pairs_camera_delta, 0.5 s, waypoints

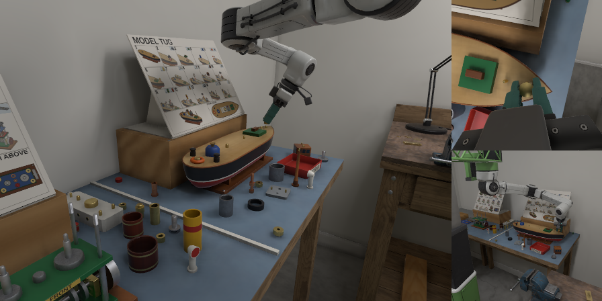R 156 -118 1110, -49 80 34, 15 -31 94, 21. Base. Camera 376, 3 -95 -32

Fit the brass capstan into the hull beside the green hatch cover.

position x=-1 y=+3 z=-1 grip=-7 | base forward=+0 left=+0 turn_left=+0.0
